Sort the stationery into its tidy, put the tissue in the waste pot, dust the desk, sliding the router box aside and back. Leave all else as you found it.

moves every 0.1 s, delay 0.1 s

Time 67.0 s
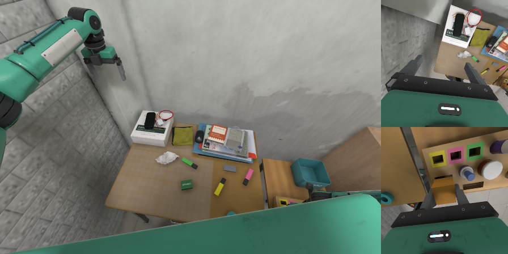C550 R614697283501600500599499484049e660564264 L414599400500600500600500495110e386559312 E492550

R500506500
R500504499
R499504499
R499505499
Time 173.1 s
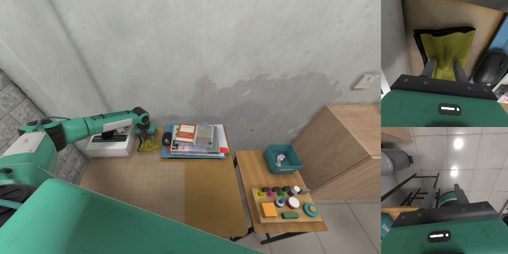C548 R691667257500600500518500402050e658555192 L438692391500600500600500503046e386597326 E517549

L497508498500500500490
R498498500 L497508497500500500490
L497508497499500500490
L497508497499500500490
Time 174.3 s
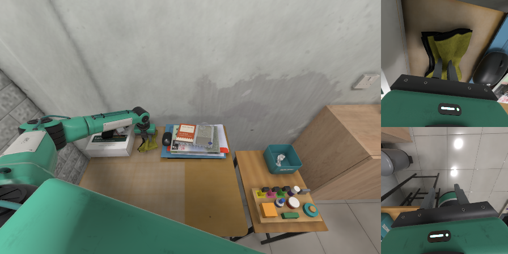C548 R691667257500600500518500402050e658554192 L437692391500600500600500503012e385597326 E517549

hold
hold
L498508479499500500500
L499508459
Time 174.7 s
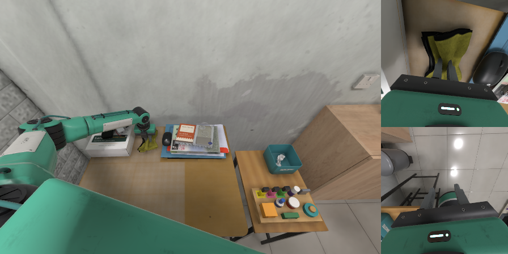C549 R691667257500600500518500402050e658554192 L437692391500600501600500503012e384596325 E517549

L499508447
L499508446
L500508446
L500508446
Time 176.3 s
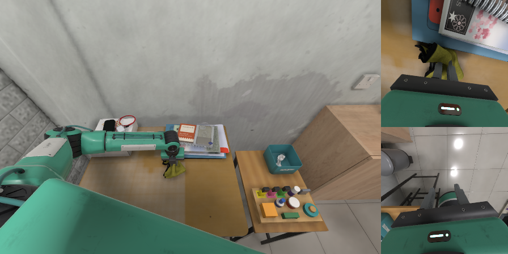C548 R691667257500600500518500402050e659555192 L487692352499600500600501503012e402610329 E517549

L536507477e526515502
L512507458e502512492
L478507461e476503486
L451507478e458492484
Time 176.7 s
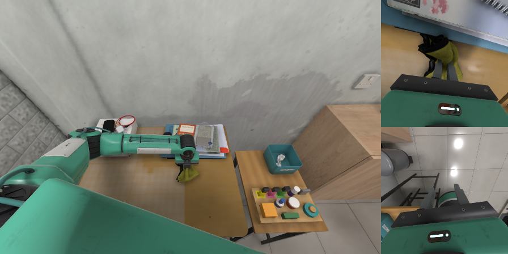C549 R691667257500600500518500402050e658554191 L495692342500600501600500503012e404613327 E517549

L436508492e450483482
L434508495e451480481
L434508496499500501500e453478479
L433508496e455476477
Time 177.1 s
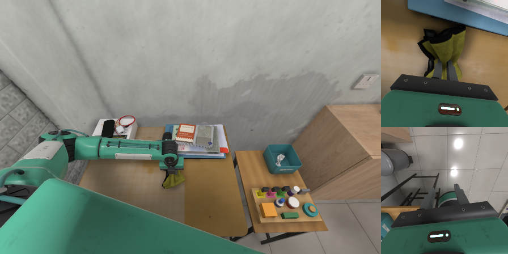C549 R691667257500600500518500402050e658554192 L473692339501600501600499503012e384604320 E517549

L433508495e459475476
L433508494e462474476
L432508495e465472476
L432508495
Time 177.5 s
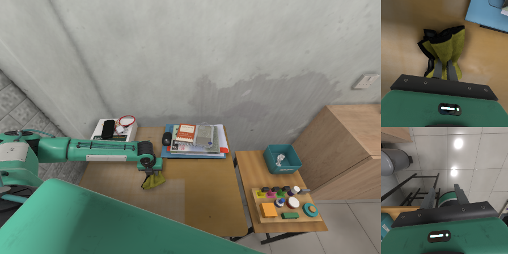C548 R691667257500600500518500402050e658554192 L448692338501600501600499503012e367592311 E517549

L433508495
L433508494
L433508494499500502500
L433508495
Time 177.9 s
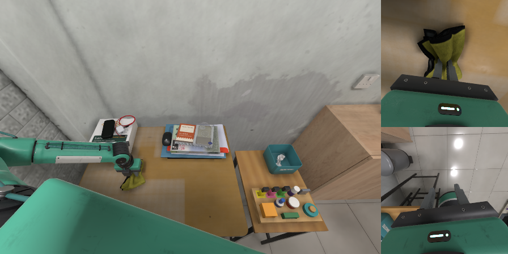C548 R691667257500600500518500402050e658555192 L419692336501600500600499503012e356579300 E517549

L433509495
L433509494
L432508494
L432509494
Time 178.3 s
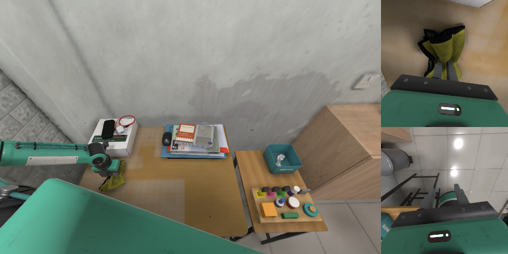C548 R691667257500600500518500402050e658555192 L397692335501600501600499503012e350568292 E517549

L434509494
L437509489
L459509471499501501500
L485509454
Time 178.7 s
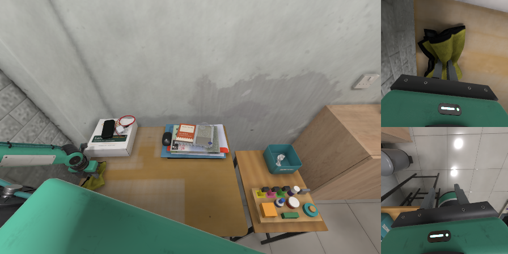C548 R691667257500600500518500402050e658555192 L374692333501600501600499504012e347560286 E517549

L519509460
L545509480
L562509494
L565509499
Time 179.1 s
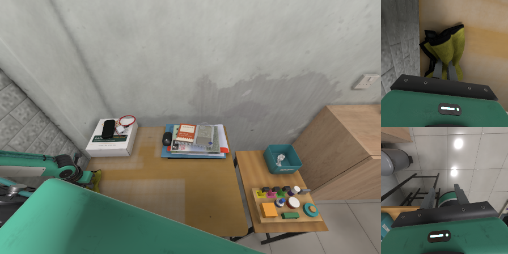C548 R691667257500600500518500402050e659555192 L384692322499600501600501503012e348561287 E517549

L565509500
L564509500e513535522
L565509499500499498500e516536525
L564509499
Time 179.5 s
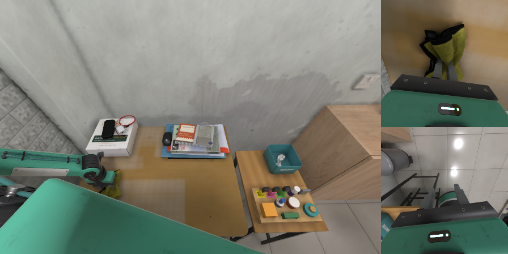C548 R691667257500600500518500402050e659555192 L409692322499600500600501503012e352573294 E517549

L563508498
L563509498
L564508499
L564508499
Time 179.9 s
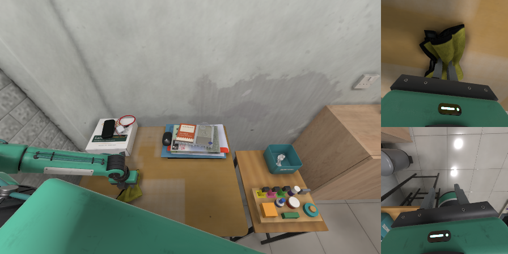C548 R691667257500600500518500402050e659555192 L434692322499600500600501503012e361588304 E517549

L563508499e538541526
L563508498e542539526
L562508498e545538524
L562508498e548537521
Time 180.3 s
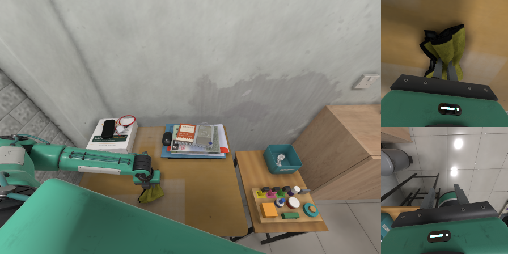C548 R691667257500600500518500402050e659555192 L459692322499600500600501503012e377603314 E517549

L561508499e550534519
L561508499e552532517
L561508498e554529515
L558507494e553526511
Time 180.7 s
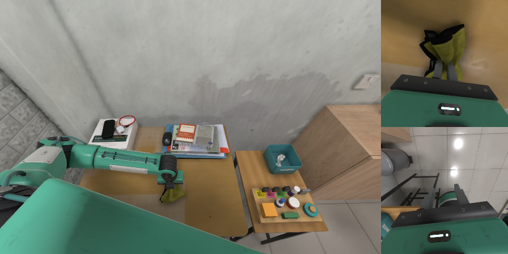C548 R691667257500600500518500402050e659555192 L487692322499600500600501503012e398615322 E517549

L538508475e535522500
L516508456e515519491
L502507461
L497507481
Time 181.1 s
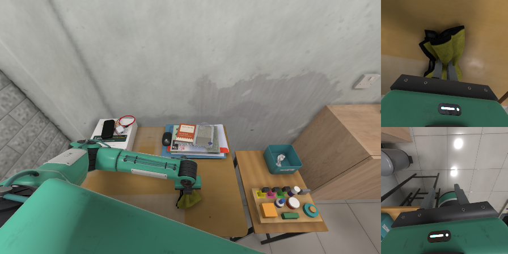C549 R691667257500600500518500402050e658554191 L497692311500600501600500503012e407622321 E517549

L497508494499499500500
hold
hold
hold
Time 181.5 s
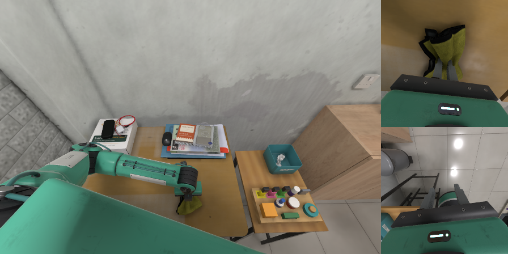C549 R691667257500600500518500402050e658554192 L498692310500600501600500503012e407622321 E517549

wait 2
L473508495
L448508494
L433508495499500501500e444475485
L432508496e447471484
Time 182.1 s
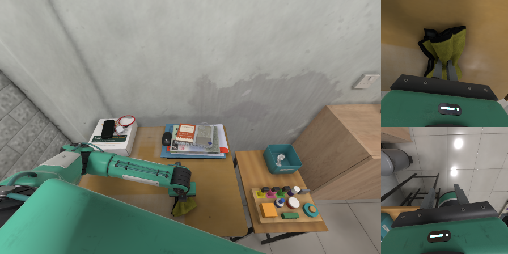C549 R691667257500600500518500402050e658554192 L485692308501600500600499503012e391616317 E517549

L433508497e449469481
L433509496e452468478
L433509496e455465477
L432509495e458463476
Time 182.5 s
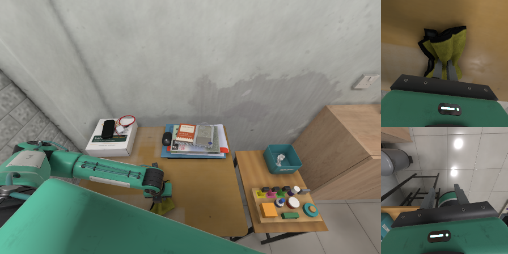C549 R691667257500600500518500402050e658554192 L461692307502600500600498503012e371602309 E517549

L432509495e462461476
L432509496500501502500
L432509496
L432509495499500502500
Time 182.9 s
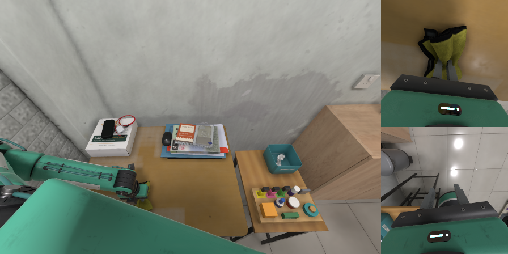C548 R691667257500600500518500402050e658554192 L436691306502600501600498502012e356584299 E517549

L432509495
L431509495
L431509495
L432509495
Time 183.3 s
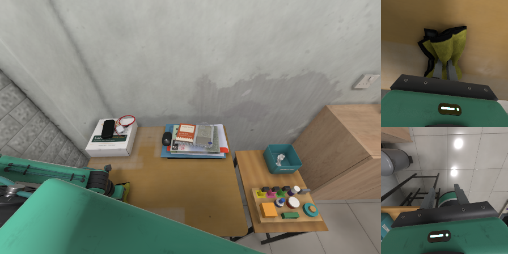C548 R691667257500600500518500402050e658554192 L411691305502600500600498503012e348567289 E517549

L432509495
L432509495499500502500
L431509495
L437509491
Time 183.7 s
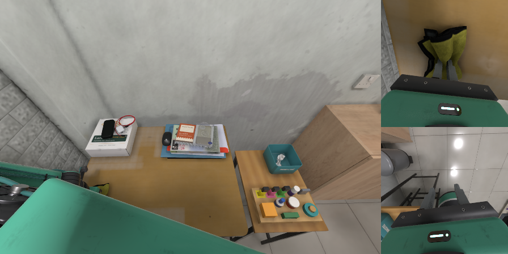C548 R691667257500600500518500402050e658554192 L386691304501600500600499503012e346554283 E517549

L458509472
L484510455
L518510461
L545509481
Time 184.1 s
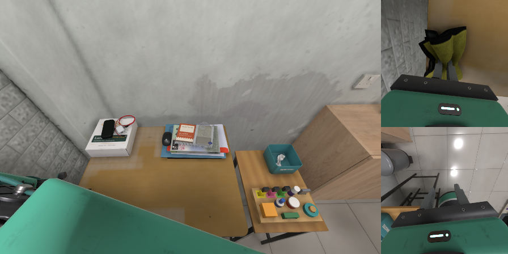C549 R691667257500600500518500402050e658554192 L374691293500600501600500503012e345550280 E517549

L562509495
L565510500
L566510500
L565509500
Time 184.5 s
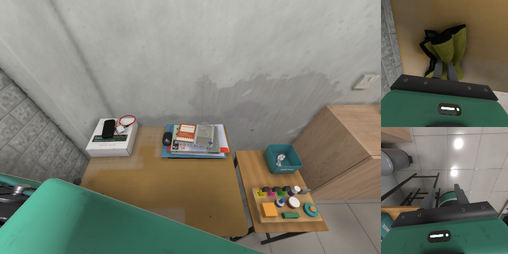C548 R691667257500600500518500402050e659555192 L397691291498600500600502503012e347562285 E517549

L565510500e515548526
L564510501
L565509501501500498500
L564509500
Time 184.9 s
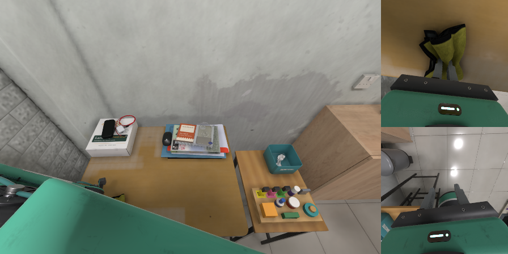C548 R691667257500600500518500402050e659555192 L422691291498600500600502503012e354580295 E517549

L564509500500500498500
L563509500e538552527
L563509500e543550527
L563509500e547549525
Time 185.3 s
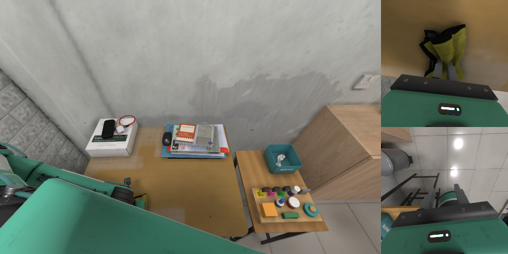C548 R691667257500600500518500402050e659555192 L448692291499600500600501503012e368600306 E517549

L562509500e550547521
L563509500500499498500e553544519
L562508500e555539516
L562508499e557536513
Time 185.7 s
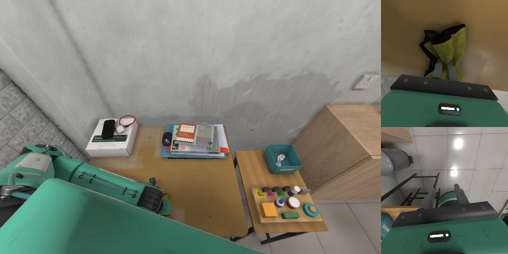C548 R691667257500600500518500402050e659555192 L473692291499600500600501503012e389616314 E517549

L562508499e559532510
L558508496e556528506
L538508476e540525495
L512508457e519522484
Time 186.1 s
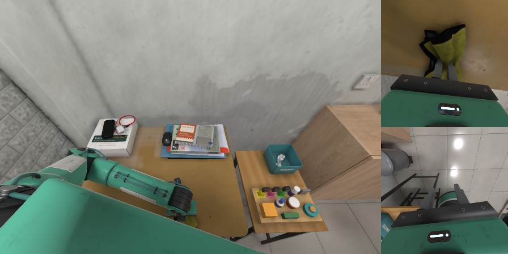C549 R691667257500600500518500402050e658555192 L496692290499600500600501503012e411628317 E517549

L479508461e486508483
L453508480e459490488
L439509494e445478490
L436509498e444472489
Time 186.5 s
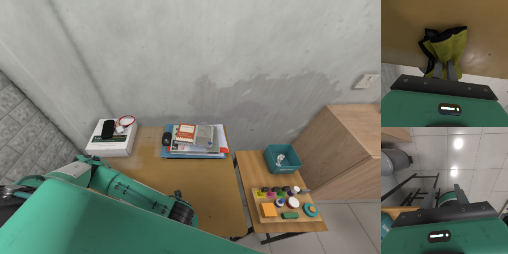C548 R691667257500600500518500402050e658554192 L487692278501600500600499503012e398626312 E517549

L436509498e446468488
L436509498
L436509498
L434510498500500502500
